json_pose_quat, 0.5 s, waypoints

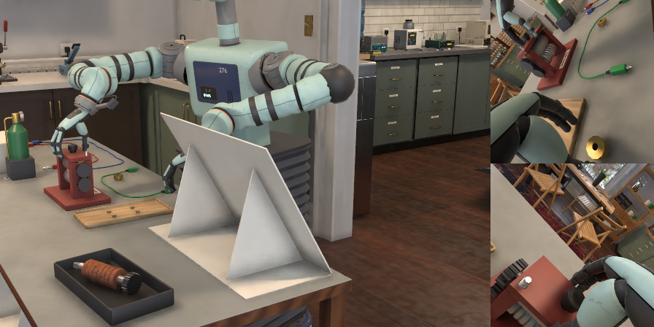R 582 -55 124, -1 4 -100, 97 -24 -2, 50, tips 13 8 105, 18 70 105, 3 71 105. L 445 220 49, 0 0 -100, -54 84 0, 50, tips 13 -7 104, 18 -70 105, 4 -70 105. Base. Camera 1456 1317 496, -73 -64 -25, -66 75 0
{"right": {"position": [0.582, -0.055, 0.124], "rotation": [0.017, -0.788, -0.615, -0.009], "gripper": 0.050, "thumb": [0.013, 0.008, 0.105], "index": [0.018, 0.070, 0.105], "middle": [0.003, 0.071, 0.105]}, "left": {"position": [0.445, 0.220, 0.049], "rotation": [0.002, -0.283, 0.959, -0.001], "gripper": 0.050, "thumb": [0.013, -0.007, 0.104], "index": [0.018, -0.070, 0.105], "middle": [0.004, -0.070, 0.105]}, "base": [0.000, 0.000, 0.000]}

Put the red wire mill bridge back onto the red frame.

{"right": {"position": [0.582, -0.055, 0.123], "rotation": [0.016, -0.788, -0.615, -0.010], "gripper": 0.035, "thumb": [0.016, 0.044, 0.094], "index": [0.017, 0.045, 0.100], "middle": [0.003, 0.058, 0.102]}, "left": {"thumb": [0.013, -0.008, 0.104], "middle": [0.004, -0.071, 0.105]}}
